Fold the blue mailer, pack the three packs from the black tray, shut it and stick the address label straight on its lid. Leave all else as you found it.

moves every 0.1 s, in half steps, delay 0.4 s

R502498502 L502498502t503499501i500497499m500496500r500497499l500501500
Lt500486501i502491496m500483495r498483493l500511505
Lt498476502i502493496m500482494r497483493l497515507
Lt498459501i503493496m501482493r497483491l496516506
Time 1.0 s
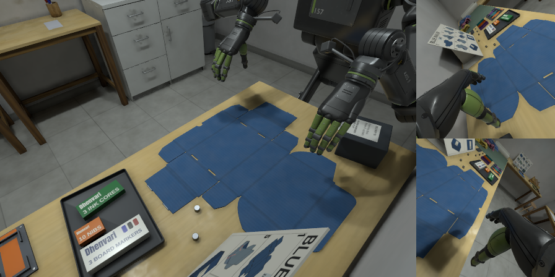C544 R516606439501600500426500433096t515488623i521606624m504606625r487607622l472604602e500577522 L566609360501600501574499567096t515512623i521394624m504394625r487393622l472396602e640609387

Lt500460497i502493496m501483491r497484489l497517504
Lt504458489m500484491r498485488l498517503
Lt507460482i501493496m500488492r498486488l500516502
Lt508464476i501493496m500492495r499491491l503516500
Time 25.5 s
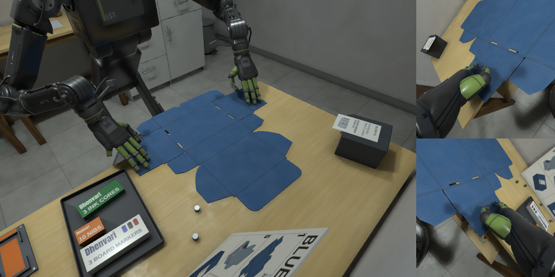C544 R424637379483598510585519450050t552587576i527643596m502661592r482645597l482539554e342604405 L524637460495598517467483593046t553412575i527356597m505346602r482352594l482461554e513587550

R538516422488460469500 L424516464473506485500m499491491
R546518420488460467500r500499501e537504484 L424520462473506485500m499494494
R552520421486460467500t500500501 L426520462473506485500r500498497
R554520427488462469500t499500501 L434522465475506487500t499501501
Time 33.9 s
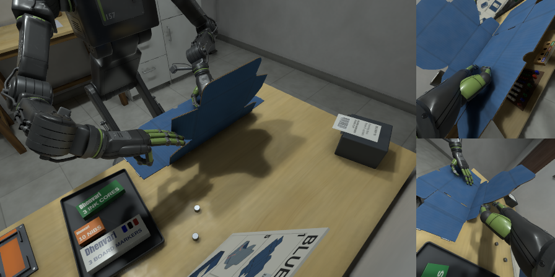C544 R450619341518598504583483554045t552587576i526643597m505653603r482645597l482539554e377585380 L492646440516597480477523595038t552413575i525364604m505354610r483356597l481462554e492608548

R392524573508504504500 L502468502m492495495
R427516552506502504500e416494536 L502478502i496499499m494499499
R471504523 L500490502
hold
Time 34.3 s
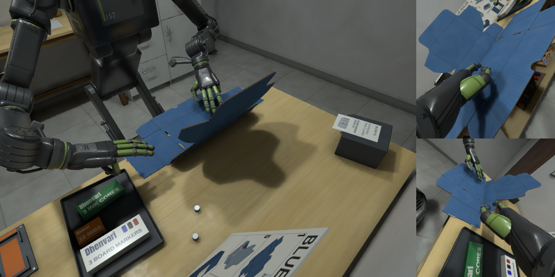C544 R427625351518598506585482550046t551587576i526643597m504653602r482645597l482539554e349593389 L491639440515597481477522595044t552413576i533358599m512350605r483356597l481462554e494606546

hold
hold
hold
hold
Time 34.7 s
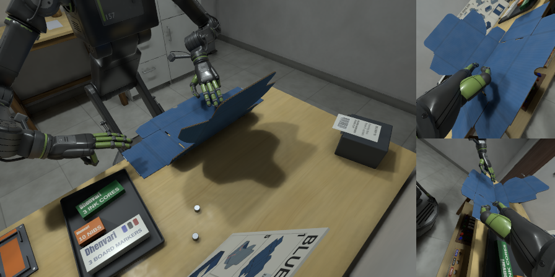C544 R414628360516598508586482549046t551588576i526643597m504653602r482645597l482539554e338592394 L491635440515597481477522595046t552413576i527357597m505347602r483356597l481462554e496606546

L502500502
L502500502
hold
hold
